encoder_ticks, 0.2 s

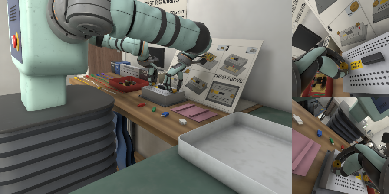R joints 78 27 -71 59 153 -121 -74, 478 -73 882, 0 0 -100, -95 31 0, 21, tips 12 20 105, 21 53 106, 5 54 105. L joints 72 35 -75 108 81 -126 155, 479 78 881, 0 0 -100, -89 -45 0, 17, tips 13 -24 104, 20 -54 105, 5 -53 105. Torso joints 254. Base. Camera -141 -713 1144, 56 76 -32, 80 -60 -1
2940,2357,1244,2715,3793,666,1209,21,12,20,105,21,53,106,5,54,105,2865,2451,1195,3277,2965,619,3815,17,13,-24,104,20,-54,105,5,-53,105,254,0,0,2048

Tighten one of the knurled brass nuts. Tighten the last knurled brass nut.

2896,2428,1279,2814,3709,847,1321,3,13,32,102,20,50,104,5,48,103,2826,2516,1219,3335,2809,823,3497,1,14,-40,99,19,-44,102,5,-44,102,254,0,0,2048
